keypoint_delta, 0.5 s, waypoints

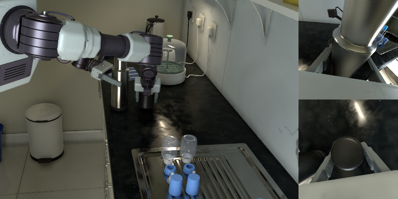R 26 691 1396, 0 89 46, 100 0 -1, 72. L -78 594 1375, 89 26 -37, -38 -1 -93, 72. Camera 731, 3 44 90, 100 -6 0

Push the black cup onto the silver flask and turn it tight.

R481370543589521489563475464 L500500500504501509496500491
